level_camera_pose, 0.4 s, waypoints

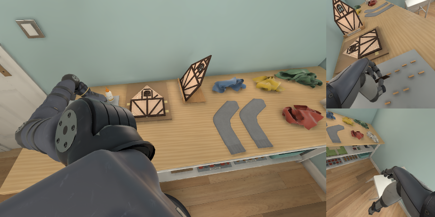R 505 245 -317, 0 100 0, 82 0 58, 96, tips 15 -12 123, 21 106 124, 4 106 125, -13 107 122, -28 104 102. L -355 606 474, -8 97 -23, -96 -14 -24, 0, tips 17 -35 106, 19 -55 108, 6 -43 69, -10 -41 61, -21 -40 55. Base. Head 55 50. Camera 654, 0 77 64, 100 0 0
R626561171500600500582500558096t500500500i500500500m500500500r500500500l500500500 L411651369492597477404486476000t500500500i500500500m500500500r500500500l500500500 B500500500 E500500

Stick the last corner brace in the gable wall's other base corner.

L414651367483595475402486514000t500497499i500502499l501500501 E499500
